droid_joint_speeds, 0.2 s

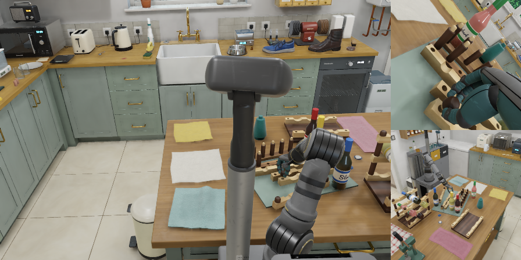R joints 51 23 32 111 30 22 -65, 506 -103 68, 0 0 -100, 96 27 0, 16, tips 13 26 104, 20 54 105, 5 55 104. Torso joints 579. Base. Camera -539 232 908, 86 2 -51, 0 -100 -4

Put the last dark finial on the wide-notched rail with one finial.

[0.02, 0.06, 0.03, 0.04, 0.02, -0.10, -0.08, 0.99, 0.000, 0.000, 0.000, 0.000, 0.000, 0.000, 0.000, 0.000, 0.000, 0.000, 0.000, 0.000, 0.00]
